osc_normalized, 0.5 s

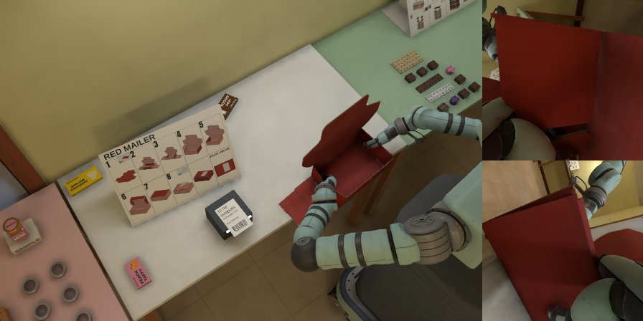R 432 -109 814, 48 21 -85, 5 96 27, 6, tips 12 37 103, 17 55 103, 4 57 103. L 448 138 802, 65 -2 -76, 2 100 -1, 0, tips 13 -33 103, 17 -42 104, 5 -44 104. Base. Camera 6 855 2404, 38 -31 -87, -66 -76 -1

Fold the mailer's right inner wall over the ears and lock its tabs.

[0.020, 0.008, 0.007, 0.213, -0.007, 0.010, 1.00, 0.000, 0.000, 0.000, 0.000, 0.000, 0.000, 0.000, 0.000, 0.000, 0.000, 0.002, 0.000, 0.000, 0.000, 0.000, 0.99, 0.000, 0.000, 0.000, 0.000, 0.000, 0.000, 0.000, 0.000, 0.000, 0.000, 0.000, 0.000]
